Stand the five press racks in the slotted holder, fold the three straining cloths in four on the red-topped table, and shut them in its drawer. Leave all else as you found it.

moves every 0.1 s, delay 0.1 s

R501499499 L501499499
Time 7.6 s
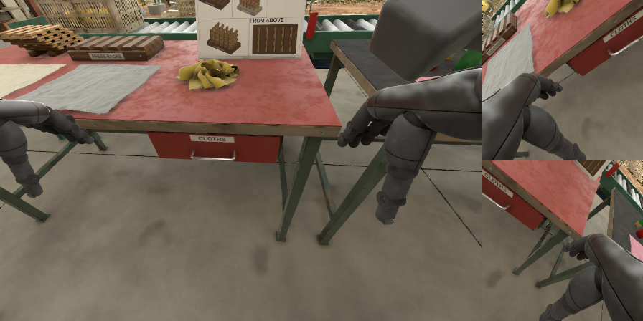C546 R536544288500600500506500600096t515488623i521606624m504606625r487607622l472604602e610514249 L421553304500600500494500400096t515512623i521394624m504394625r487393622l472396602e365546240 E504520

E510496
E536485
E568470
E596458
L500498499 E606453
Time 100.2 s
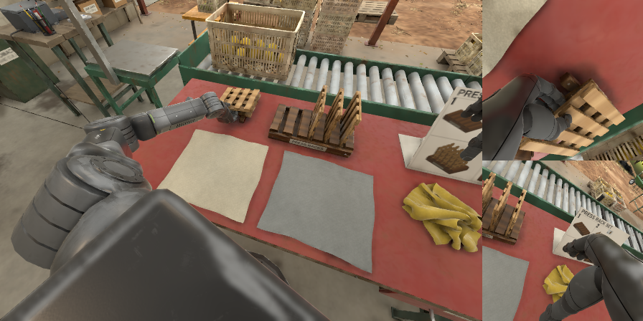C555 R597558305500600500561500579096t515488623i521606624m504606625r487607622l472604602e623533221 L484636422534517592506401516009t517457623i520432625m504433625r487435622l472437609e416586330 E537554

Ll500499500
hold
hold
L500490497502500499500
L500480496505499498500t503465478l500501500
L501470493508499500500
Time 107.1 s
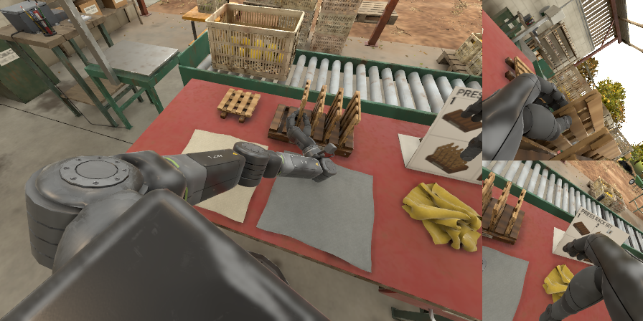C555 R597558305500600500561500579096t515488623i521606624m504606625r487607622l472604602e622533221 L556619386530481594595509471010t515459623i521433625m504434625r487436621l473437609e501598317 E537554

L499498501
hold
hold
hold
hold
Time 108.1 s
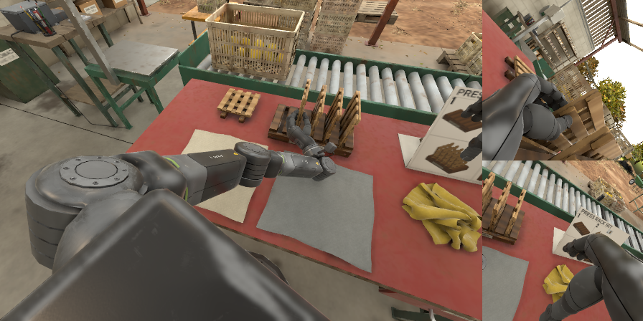C555 R597558305500600500561500579096t515488623i521606624m504606625r487607622l472604602e622533221 L556619387530482594595509471010t516458623i521433625m504435625r487436621l473437609e502598317 E537554

L499501503
L499505501
L498507501
L499498502500500500500
hold
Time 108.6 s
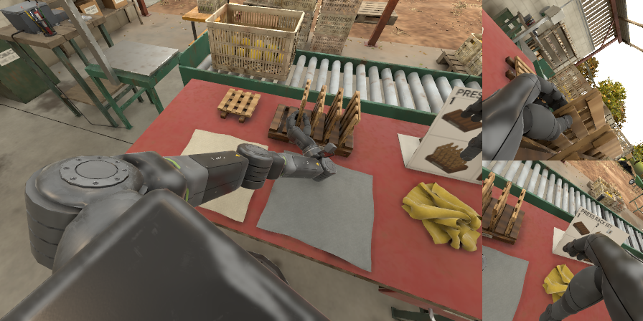C555 R597558306500600500561500579096t515488623i521606624m504606625r487607622l472604602e622533222 L556620388530482594595509472009t516458623i521433625m504435625r487436621l473437609e503598316 E537554

hold
hold
hold
hold
L499500501
L498501500
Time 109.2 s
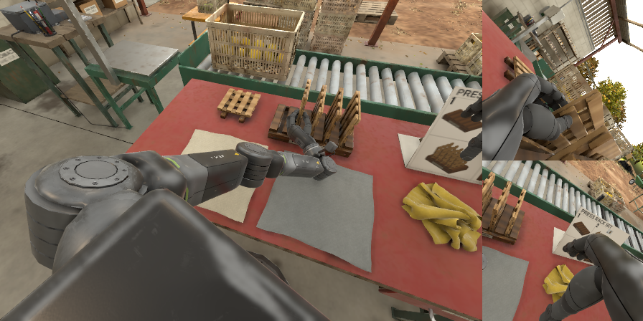C555 R597558306500600500561500579096t515488623i521606624m504606625r487607622l472604602e622533222 L556619388529482594595509472009t516459623i521433625m504435625r487436621l473437609e503597316 E537554

L498502500
L498503499
L498504498t502466481r500503500
L497505498
L497504498
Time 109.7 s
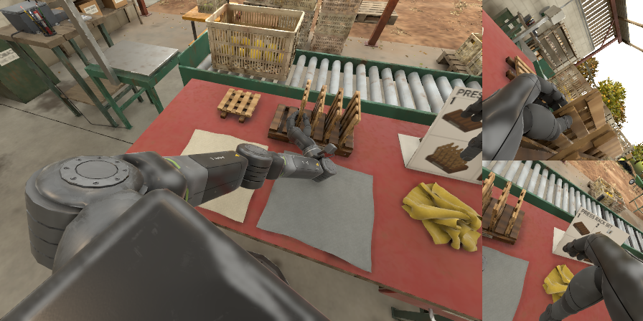C555 R597558305500600500561500579096t515488623i521606624m504606625r487607622l472604602e622533222 L556620387530482594595509472010t516459623i521433625m504435625r487436622l473437609e503598315 E537554

L497504498r500505499
L498504498
L498504497
L498504497
L497504497i500525490r501503499
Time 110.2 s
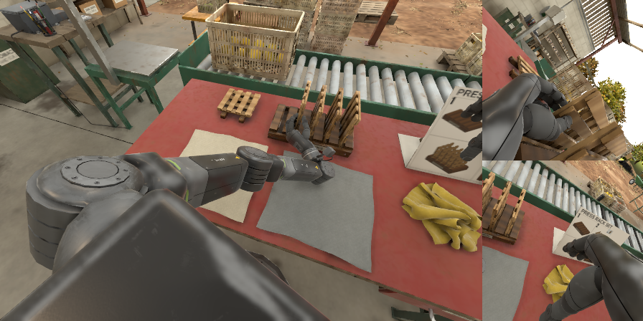C555 R597558305500600500561500579096t515488623i521606624m504606625r487607622l472604602e622533221 L556622385530482594595509472010t516459624i521434625m504435625r487436622l473437609e503599314 E537554

L497504497
L497504497
L498503498t501465480i496523490m500510496r500504499l501501499
L498503499
L498504499
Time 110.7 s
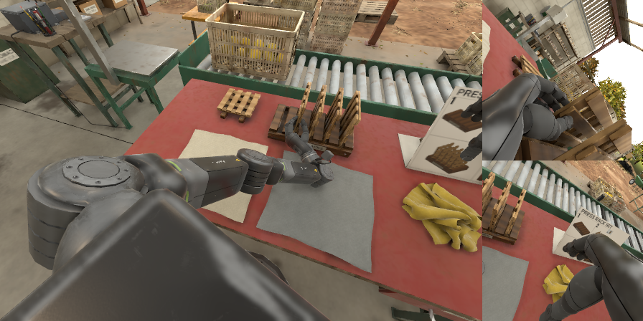C555 R597558305500600500561500579096t515488623i521606624m504606625r487607622l472604602e622533221 L555625384530482594595509472010t516459624i522434625m504435625r487436622l473437609e503600313 E537554

L499505499
L499506499
L499499500499500500500
hold
hold
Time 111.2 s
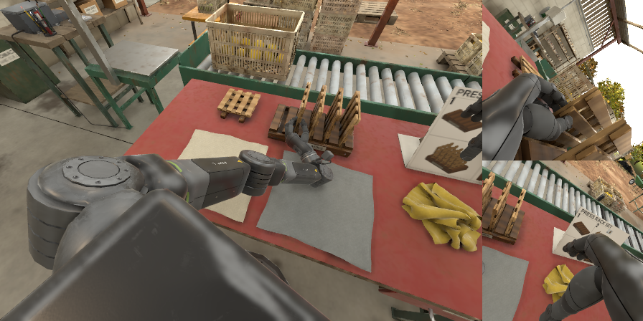C555 R597558306500600500561500579096t515488623i521606624m504606625r487607622l472604602e622533222 L555625385530481594595509472010t516459624i520434624m504435625r487436623l474437608e504600312 E537554

Li500524490r501503499
hold
hold
L498499499t500481492i500513496m500505498r500502499
Lt499500500i499500500m500501500r499500500
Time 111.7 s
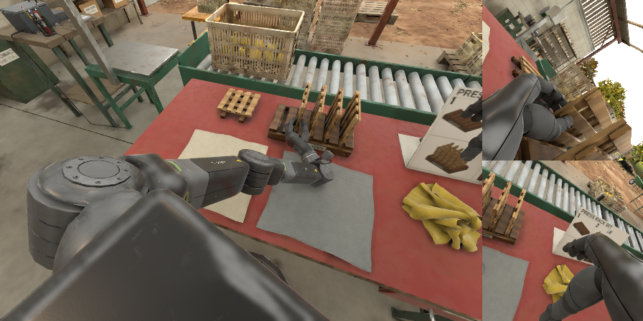C555 R597558305500600500561500579096t515488623i521606624m504606625r487607622l472604602e622533221 L555625384530481594595509472010t516459624i521434624m504435625r487436623l474437608e504600312 E537554

Lt500501500i499499500m500499500r500499500l500499500
Lt500501500i499498500m500498500r500498500l500498500
Lt500501500i500498500m500497500r500497500l500497500
Lt500502499i500497500m500497500r500497500l500496500
Lt499514499i500491500m500492500r500492500l500491501
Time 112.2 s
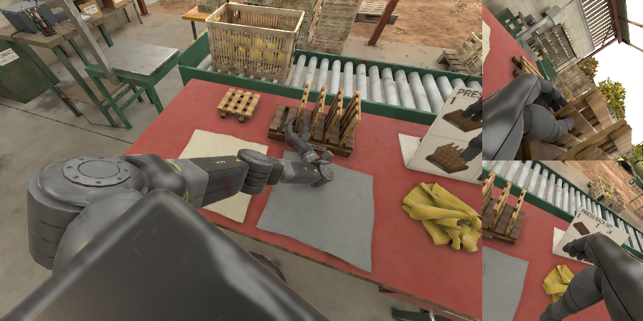C555 R597558305500600500561500579096t515488623i521606624m504606625r487607622l472604602e622533221 L555625384530482594595509472016t516463624i520431625m504432625r487434622l474435608e503600312 E537554

Lt499515500i501491501r501494499l499492501
Li501495500m500496500
Li501500500m500501500l499498500
Li500503500
Lt500501500i500503500m500502500
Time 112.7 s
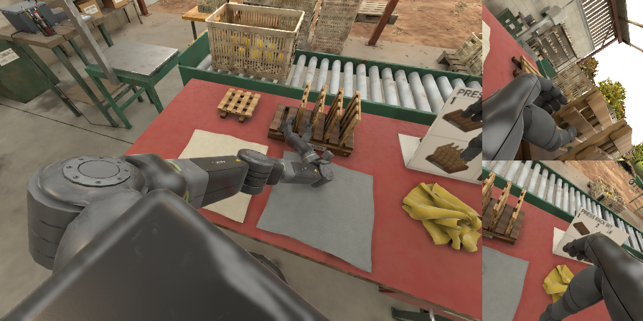C555 R597558305500600500561500579096t515488623i521606624m504606625r487607622l472604602e622533221 L555625384530482594595509472037t515477624i521424625m504427625r488427622l473426609e503600312 E537554

Li500504500
hold
hold
hold
hold
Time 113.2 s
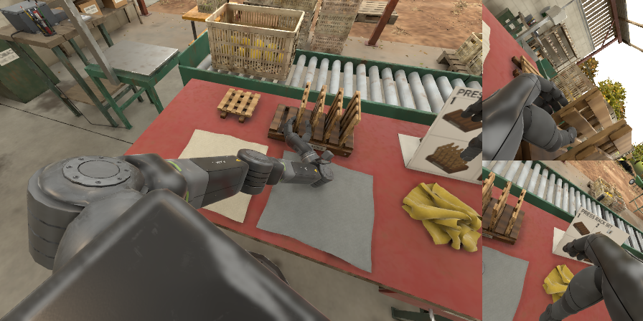C555 R597558305500600500561500579096t515488623i521606624m504606625r487607622l472604602e622533221 L555625384530482594595509472035t515478624i521428625m504428625r488427622l473426609e503600312 E537554

L496498490
L492496481499500499500
L488494476498500498500
L486492478497501496500
L483491485494502493500
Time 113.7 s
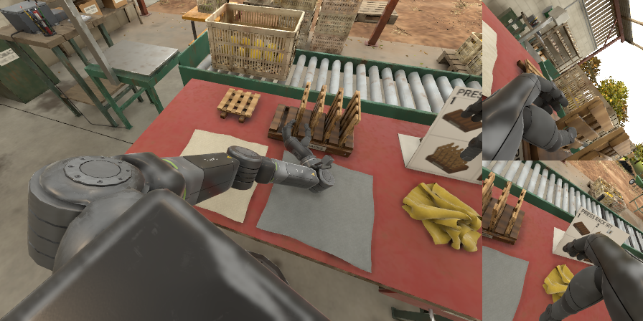C555 R597558305500600500561500579096t515488623i521606624m504606625r487607622l472604602e622533221 L552623377529483594596507471035t515478624i521428625m504428625r488427622l473426609e496602317 E537554

L480489494491502489500
L476489501490502487500
L472489503489502487500
L469490505489502487500
L468491507490502487500
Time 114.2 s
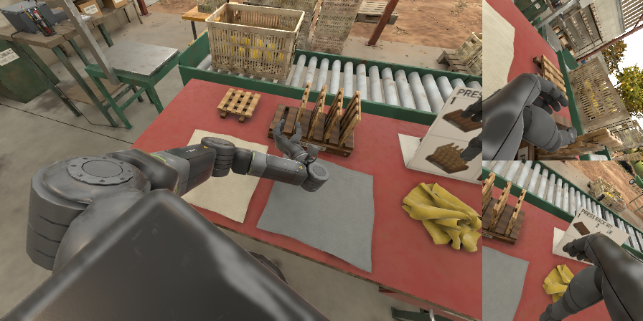C555 R597558305500600500561500579096t515488623i521606624m504606625r487607622l472604602e622533221 L541619375531494595593483469035t515478624i521428625m504428625r488427622l473426609e479603326 E537554

L469493508490501487500e461501508
L471496509490500487500
L471498510490497487500
L471501512490495487500
L470504515490493488500
